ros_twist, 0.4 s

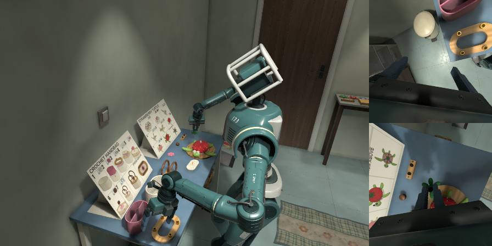R 329 -542 115, 9 -34 -94, -96 -27 0, 14. L 426 417 189, 28 13 -95, -70 -65 -30, 110. Base. Camera 256 1146 1003, 8 -89 -45, -100 -10 2

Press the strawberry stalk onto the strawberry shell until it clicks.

right_twist: {linear: {x: -0.077, y: 0.181, z: 0.044}, angular: {x: -0.04, y: -0.01, z: -0.66}}
right_gripper: {position: 0.000}
left_twist: {linear: {x: 0.000, y: 0.000, z: 0.000}, angular: {x: 0.00, y: 0.00, z: 0.00}}
left_gripper: {position: 0.110}
cmd_vel: {linear: {x: 0.000, y: 0.000}, angular: {z: 0.000}}
